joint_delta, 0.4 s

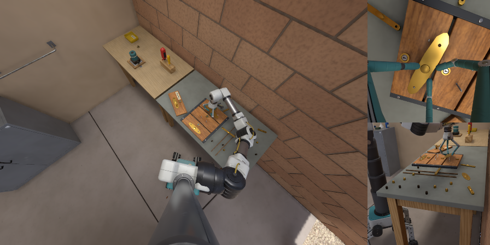R joints 57 27 -59 70 -127 95 81, 603 -142 32, 0 -8 -100, -69 73 -6, 40, tips 0 -30 168, 20 14 167, -21 14 167. Torso joints 465. Base. Camera 35 4 1124, 35 8 -93, 21 -98 0

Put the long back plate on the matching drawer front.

R508503492491508495430485t500513494i499493498m501493498 B500500500
